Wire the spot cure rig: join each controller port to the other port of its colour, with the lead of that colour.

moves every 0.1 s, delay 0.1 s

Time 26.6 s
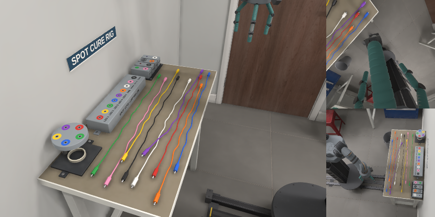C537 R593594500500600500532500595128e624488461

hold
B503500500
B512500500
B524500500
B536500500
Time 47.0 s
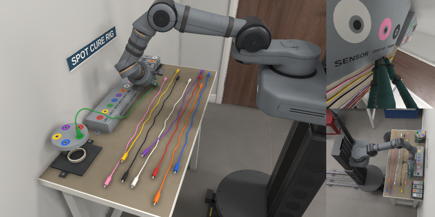C537 R488652502530564571433461564021e500556445

R500505500
R500505500499500500490
R500506500499500499490
R499505501500499500496
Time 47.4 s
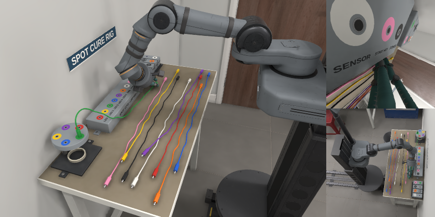C537 R489652502530564571433461564017e500557445

hold
R499505501499499500496
hold
hold
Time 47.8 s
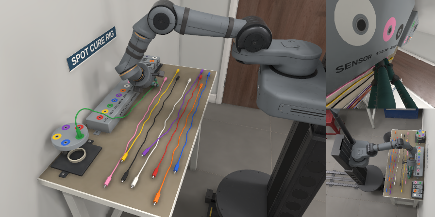C537 R489652502530564571433461563016e500557444

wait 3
R499493500492505509490
R498481498485510517500
R497468492483512519500
R494461484483512520500
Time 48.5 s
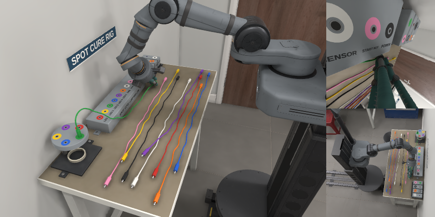C537 R488649501526574562442460571016e503546449

R487460474483512520500
R482461467482512519500
R478465461482512519500
R475468457482512520500
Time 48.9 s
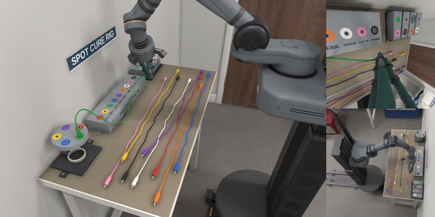C537 R483632491510592538468467589015e517524452

R472473454483512520500
R470478452483511520500
R468483450482511520500
R466488451482511520500
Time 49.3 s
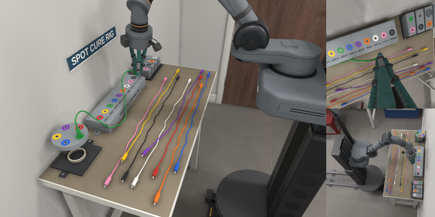C537 R471620472486598515492484598015e528513449

R467494456483510519500
R468500461485510517500
R474503471487508514500
R484506484491506511500
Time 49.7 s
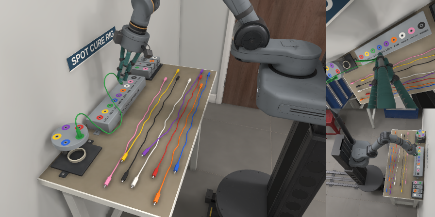C537 R457618453461592496510508599015e530511447

R491507494494504508500
R494508496495503506500
R493508495495503506500
R493508495495503506500
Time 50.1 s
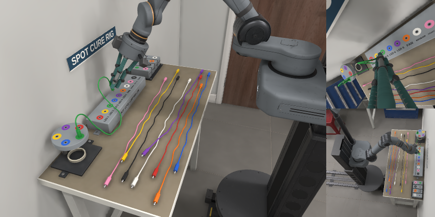C537 R452622449449586491515519597015e529515453

R495509494494503506500
R496513495494503507500
R497518497494503507500
R499516497495502506500
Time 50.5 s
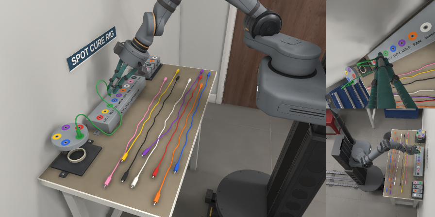C537 R449627447442580488519528594015e534526460

R500508497497501503500
R500503498
hold
hold
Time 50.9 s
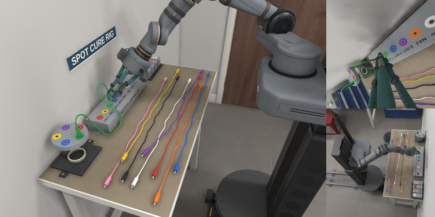C537 R449631446437577486519533592015e539536462

hold
hold
hold
R500505501
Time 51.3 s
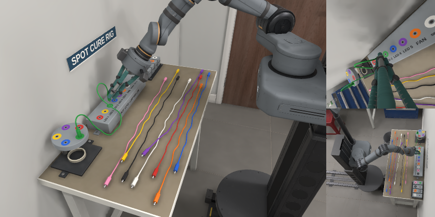C537 R449632446437577486519533592015e539536462

R500508501500500501500
R499508500
R500507500
R500507500
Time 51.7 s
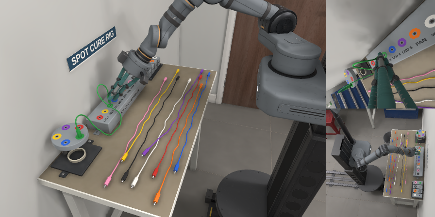C537 R449634446437576486519533592015e540539462

R500508500
R500508500
R502509500
R502511500
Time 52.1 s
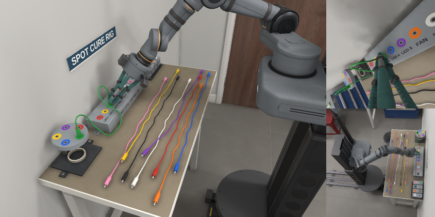C537 R449637446436576486519533592015e540543462

R503513500
R503513501
R503514501
hold
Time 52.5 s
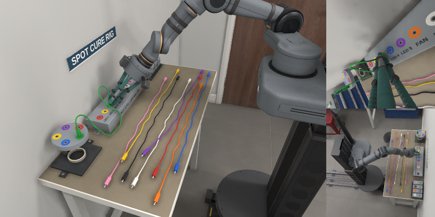C537 R449638446435574486518534592015e542546462

hold
R502506500
R501502500500500497507
R500499500
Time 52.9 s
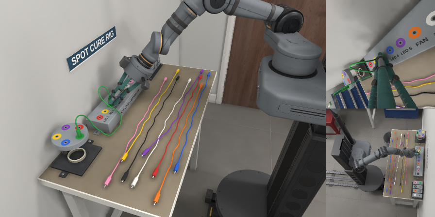C537 R449639446435575486518534592015e541546462

R500497500
hold
hold
hold
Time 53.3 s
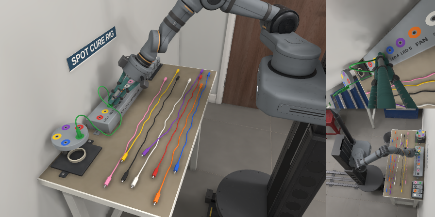C537 R449639446437576486519533592016e540543462

hold
R500497500500500500510
R500497500500500500507
hold
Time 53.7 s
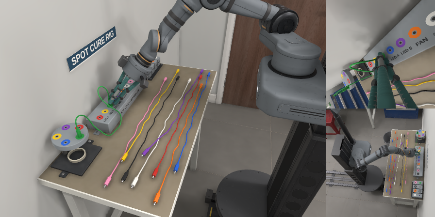C537 R448638446437576486519533592020e539543462

hold
R504496500500499500500
R512486502499499499500
R521476502496498497500
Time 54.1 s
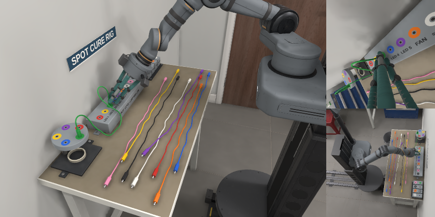C537 R451635447438577485519534592023e541539463

R528469500493497495500
R532466491492496493500
R534465478491496492500
R530471462491495492500
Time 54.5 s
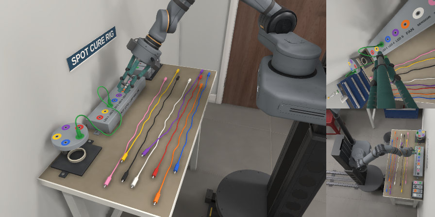C537 R462622444444579475517541589023e546527466

R522483448491495492500
R511495440491496491500
R501504436491496491500
R494512437491495492500
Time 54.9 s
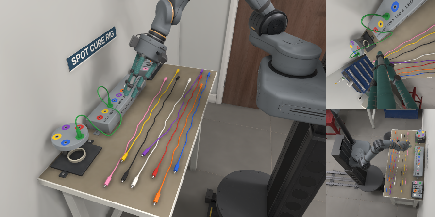C537 R470615421455580461517551584023e547516460

R490518440491495493500
R487522444490496494500
R484526447490496494500
R484530454491496494500
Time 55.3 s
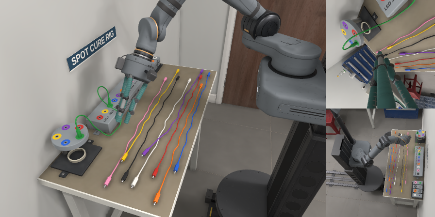C537 R465624396467578447518561578023e533525448

R486532462491496494500
R489530472491497494500
R492526482493498496500
R495519491495499498500
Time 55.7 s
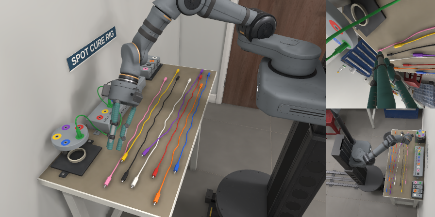C537 R460638380478574436521568571023e518541440

R498509496
R498502500
R499500500
hold
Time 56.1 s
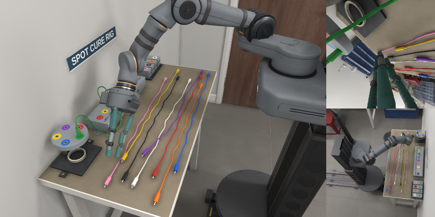C537 R459641378479572433521570569023e515548439

hold
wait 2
R500505491493499502500
R499509482486499504500
R498514478483500505500
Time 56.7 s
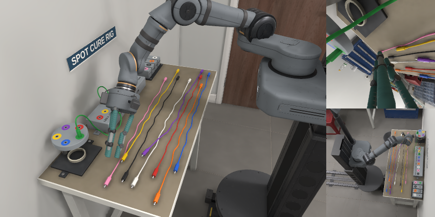C537 R459642377479569431520572566023e515550440

R497516476482500506500
R498518479486500505500
R498518485491500503497
R499514491495500502500
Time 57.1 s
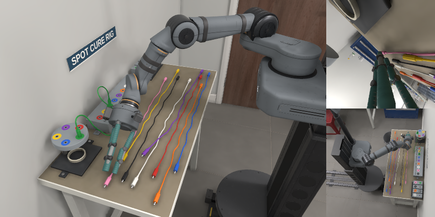C537 R458649367475550417514587548023e515569440

R499509497
R499504500
hold
hold
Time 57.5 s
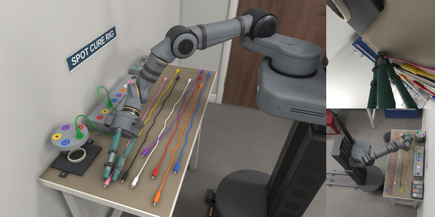C537 R458652365475545414512589543020e514576439

R499504500501500500493
hold
R498504500
hold
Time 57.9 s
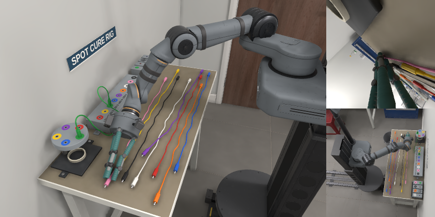C537 R458653365475545414512589543016e514576439

hold
R499504500501501500500
hold
hold
hold
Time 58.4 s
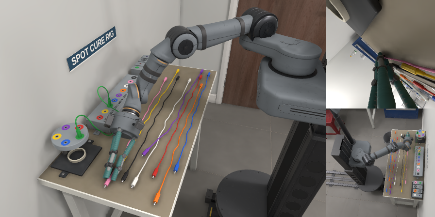C537 R458653365475545414513589543016e515576439

R500492501508497502490
R501479504514493503500
R505469508516492504500
R510468516517492504500
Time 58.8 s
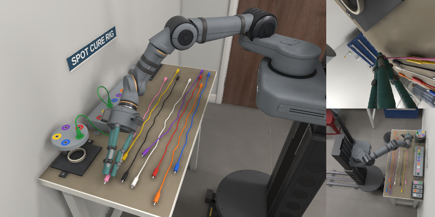C537 R458647366478555419507583555016e514568438

R515468525517492503500
R519470533516492503500
R523473542516491503500
R526476549517491503500
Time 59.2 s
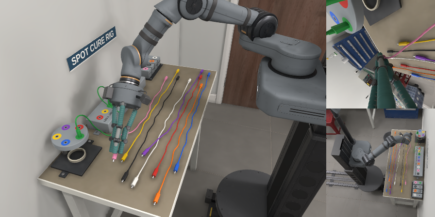C537 R465633378482572433494568574015e519544440

R526479554517492503500
R526482556517492503500
R524485560517491502500
R523487561517491502500
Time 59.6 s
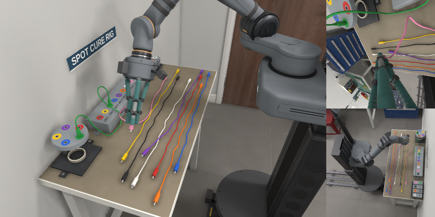C537 R476624401485585450481547586015e530526448

R521489562517492503500
R519490563517492503500
R516490565517492503500
R512491566517492503500
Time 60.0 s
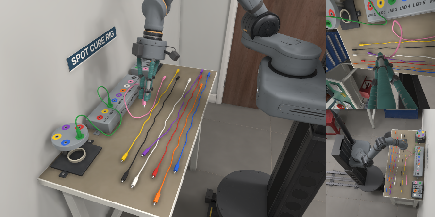C537 R485619428485594470468524592015e541514456

R507493566517493503500
R502494567518493503500
R494494566518492503500
R487495564518492503500
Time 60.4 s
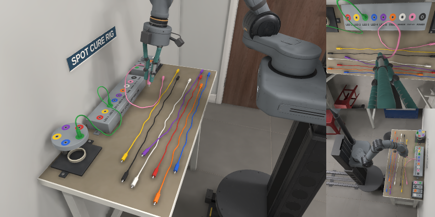C537 R487616457482598492457500590015e548510463

R478499560517493504500
R471502555517493504500
R465507545518492504500
R463513535518492505500
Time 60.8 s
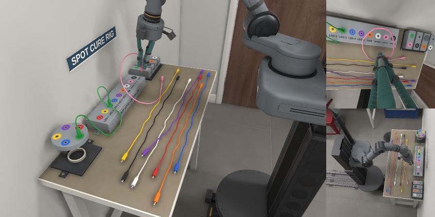C537 R477616481477597512447477582015e544512467

R468521524518493505500
R476526514516493505500
R485526506510495504500
R492524502504498502500
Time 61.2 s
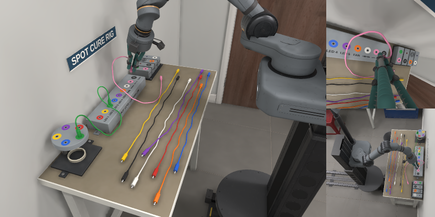C537 R465626490469590531441456568015e533520465

R497515502
R499507501
hold
hold
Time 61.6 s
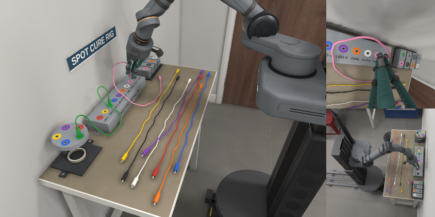C537 R463631491468589533441454567015e530525465

hold
hold
hold
hold
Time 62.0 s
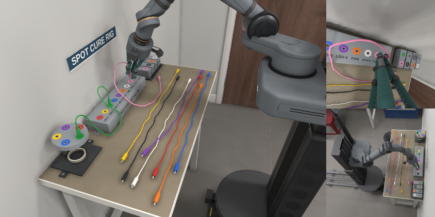C537 R463631491468589533441454567015e530525465

hold
hold
hold
hold
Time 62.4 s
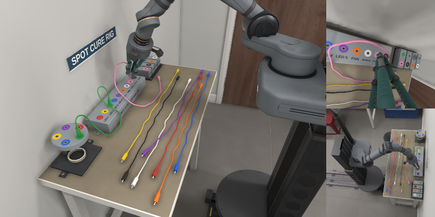C537 R463631491468589533441454567015e530525465

hold
hold
R499504499501500499500
R499508499
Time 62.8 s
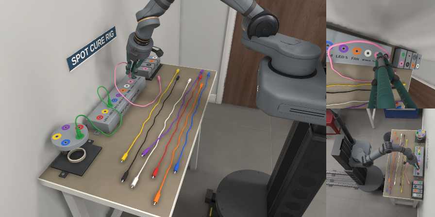C537 R463631491468589533441454567015e530525465

R499509499
R500508500
R500507500
R500507500
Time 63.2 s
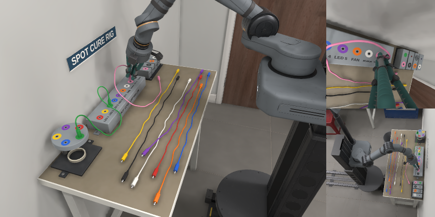C537 R463635490469589534440454566015e528528464

R500509500
R501510500
R501512499
R501514499
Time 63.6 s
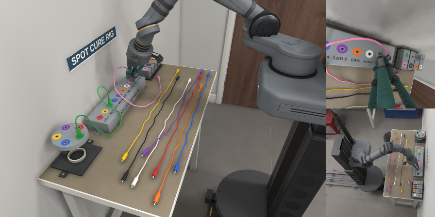C537 R463637490468588534441453566015e527529464

R501512499
R501513499
R501513499
hold
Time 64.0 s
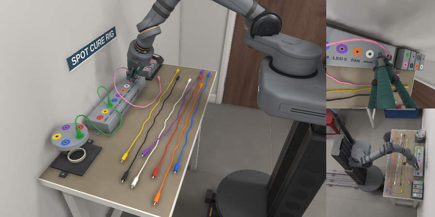C537 R463638490467588535442452566015e527531464

R500508500
R500504500498500497508
R499501501
R499499501
